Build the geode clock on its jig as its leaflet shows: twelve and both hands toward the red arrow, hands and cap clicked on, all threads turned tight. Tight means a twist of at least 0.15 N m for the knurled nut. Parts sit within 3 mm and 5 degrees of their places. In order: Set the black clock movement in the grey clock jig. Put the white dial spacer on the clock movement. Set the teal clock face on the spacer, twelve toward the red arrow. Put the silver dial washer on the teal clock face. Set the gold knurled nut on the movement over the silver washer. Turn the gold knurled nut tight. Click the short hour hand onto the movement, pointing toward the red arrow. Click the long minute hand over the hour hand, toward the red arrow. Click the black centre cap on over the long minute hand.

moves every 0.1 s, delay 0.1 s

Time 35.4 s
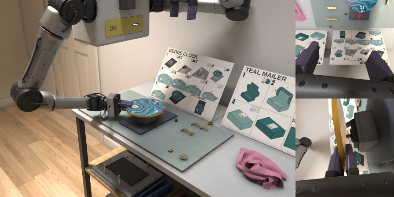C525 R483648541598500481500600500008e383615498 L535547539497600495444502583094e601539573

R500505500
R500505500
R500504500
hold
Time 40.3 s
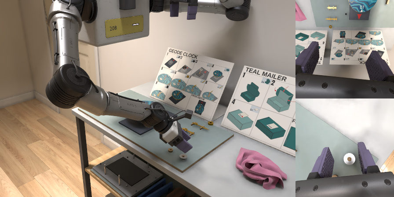C525 R538653468571570499498501400050e444579434 L535547539497600495444502583094e601539573

R501500500
hold
hold
hold
R500508499
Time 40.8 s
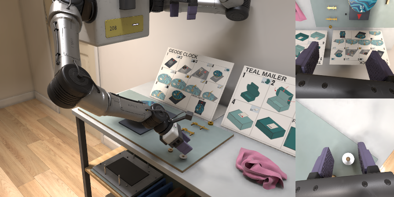C525 R538654468571570499499500400050e445579434 L535547539497600495444502583094e601539573

R499516499
R499519499
R500516500
R500509500
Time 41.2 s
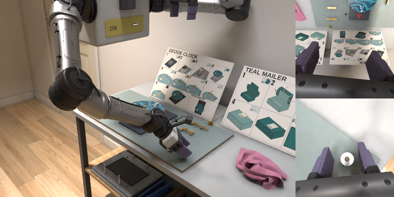C525 R538660467571570499499500400050e445583436 L535547539497600495444502583094e601539573

hold
hold
R500500499500500500494
hold
hold
